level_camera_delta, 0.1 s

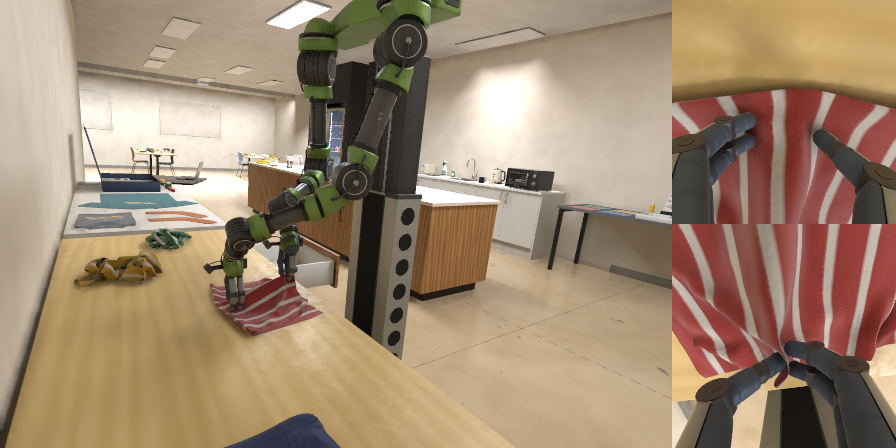R -127 431 1144, 0 100 0, -49 -1 87, 0, tips 0 -7 141, 12 9 144, -12 9 145. L -280 485 1049, 1 100 -2, -50 2 86, 57, tips 0 38 145, 12 -36 147, -12 -37 147. Base. Camera 1309, 2 21 98, 100 -7 0

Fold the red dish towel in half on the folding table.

R500500500500500500500t500518490i500485493m500483492 L499507500500500500501t500500500i500500500m500500500 B500500500
